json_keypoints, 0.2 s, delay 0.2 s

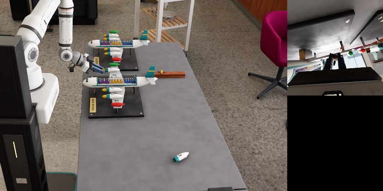R 408 -311 88, 19 -83 -52, 98 11 18, 14. Base. Camera -1313 -479 1073, 83 -4 -55, -1 -100 5
{"arm": {"points": [385.6, -211.5, 150.2, 391.6, -313.2, 84.5, 425.2, -309.4, 90.6]}, "base": [0.0, 0.0, 0.000]}

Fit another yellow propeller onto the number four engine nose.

{"arm": {"points": [386.7, -211.2, 150.9, 386.0, -313.6, 84.2, 431.3, -308.8, 92.4]}}
